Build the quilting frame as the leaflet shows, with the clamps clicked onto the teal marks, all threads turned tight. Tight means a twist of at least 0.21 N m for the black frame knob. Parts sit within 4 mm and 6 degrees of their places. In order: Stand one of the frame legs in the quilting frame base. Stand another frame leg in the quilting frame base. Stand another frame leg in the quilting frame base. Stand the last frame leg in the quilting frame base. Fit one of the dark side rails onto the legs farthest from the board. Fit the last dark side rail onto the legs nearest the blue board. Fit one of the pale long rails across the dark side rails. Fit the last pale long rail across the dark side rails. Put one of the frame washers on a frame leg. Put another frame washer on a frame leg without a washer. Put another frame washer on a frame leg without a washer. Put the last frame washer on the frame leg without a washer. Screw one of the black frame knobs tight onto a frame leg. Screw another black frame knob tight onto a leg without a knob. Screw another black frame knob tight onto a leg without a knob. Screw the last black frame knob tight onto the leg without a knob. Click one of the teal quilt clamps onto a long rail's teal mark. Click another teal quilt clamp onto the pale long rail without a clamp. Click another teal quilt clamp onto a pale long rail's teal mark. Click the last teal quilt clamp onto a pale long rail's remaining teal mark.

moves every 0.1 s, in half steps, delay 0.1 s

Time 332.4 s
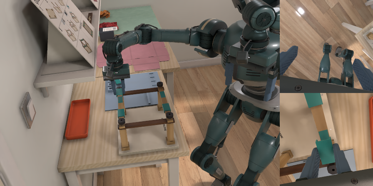C533 R466666506500600500401500490027e494625574 L568613417501600500435501576110e640578424

R500500500
R498500501500500500500
hold
R500500500
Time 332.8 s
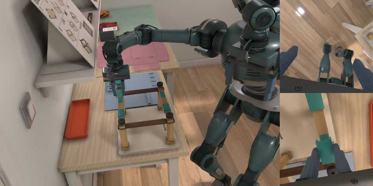C533 R466666505500600499401500488027e494625574 L568613417501600500435501576110e640578424

R500506500
R500510500
R501512502
R500512500
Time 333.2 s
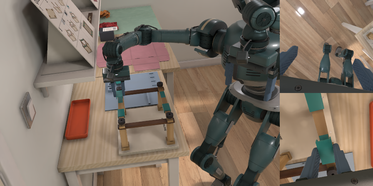C533 R466667505500600499401500488027e494626574 L568613417501600500435501576110e640578424

R500510500
R500510500
R500510500
R502512499
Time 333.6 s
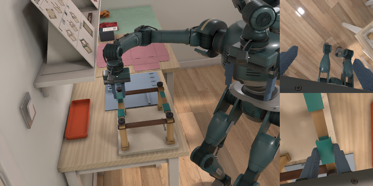C533 R466669505500600499401500488027e494627574 L568613417501600500435501576110e640578424

R502512499
R500512500
R498510501
R500510500
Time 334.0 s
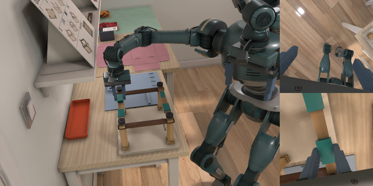C533 R466672505500600499401500488027e494628575 L568613417501600500435501576110e640578424

R500512500
R500512500
R500510500
R500512500
